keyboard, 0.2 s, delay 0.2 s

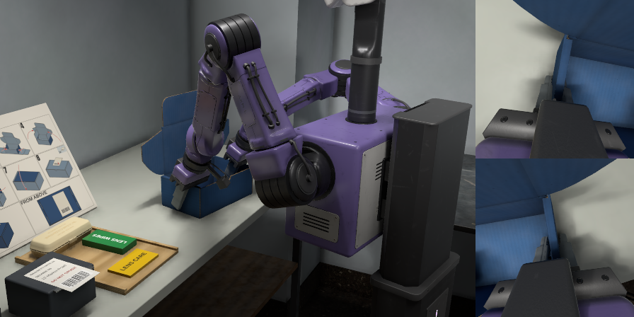R -12 601 1582, -32 90 30, 62 -5 79, 21. L -143 608 1420, -33 90 27, 62 0 78, 13. Base. Camera 1475, 0 33 95, 100 -1 0

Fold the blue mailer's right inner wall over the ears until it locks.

R> a1 f2 s1 x2 L> x9
